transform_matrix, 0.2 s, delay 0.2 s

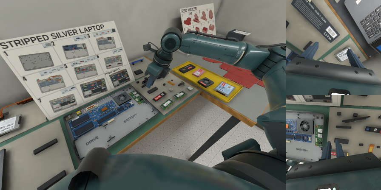R 467 -193 65, 18 23 -96, 60 -80 -8, 15. L 369 368 110, 0 0 -100, 60 80 0, 92. Base. Head -20 46. Camera 105 -27 400, 66 -24 -72, -34 -94 0
right matrix: 0.781 0.599 0.176 0.467 0.558 -0.796 0.233 -0.193 0.280 -0.084 -0.956 0.065; gripper: 0.015
left matrix: -0.797 0.603 -0.003 0.369 0.603 0.797 0.003 0.368 0.004 0.001 -1.000 0.110; gripper: 0.092
base: 0.000 0.000 0.000
head: -0.346 0.800

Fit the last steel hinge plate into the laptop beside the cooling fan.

right matrix: 0.567 0.800 0.198 0.468 0.719 -0.598 0.355 -0.307 0.402 -0.059 -0.914 0.064
left matrix: -0.797 0.604 -0.003 0.369 0.604 0.797 0.004 0.368 0.005 0.001 -1.000 0.110
